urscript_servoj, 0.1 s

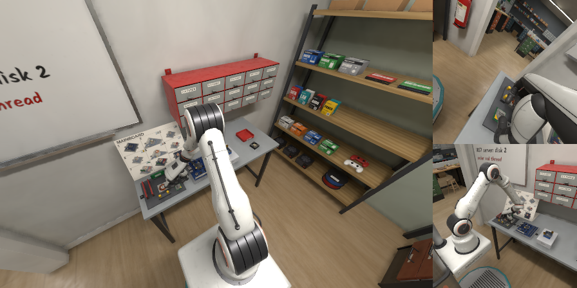R joints 8 41 107 -112 -61 57, 548 70 54, 1 3 -100, -2 100 3, 21, tips 24 37 154, 24 96 157, 9 62 105, -14 57 93, -30 56 85. Torso joints 578. Base. Camera 12 113 880, 61 -38 -70, -52 -85 0
servoj([0.1358, 0.7233, 1.8596, -1.9594, -1.0604, 1.0026])
rq_move(215)
set_thumb([0.024, 0.037, 0.154])
set_index([0.024, 0.096, 0.157])
set_middle([0.009, 0.062, 0.105])
set_ring([-0.014, 0.057, 0.093])
set_little([-0.030, 0.056, 0.085])
set_torso([0.578])
set_base([0.000, 0.000, 0.0000])

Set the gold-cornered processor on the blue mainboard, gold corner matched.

servoj([0.1281, 0.7659, 1.8336, -1.9497, -1.0377, 0.9775])
rq_move(216)
set_thumb([0.024, 0.036, 0.154])
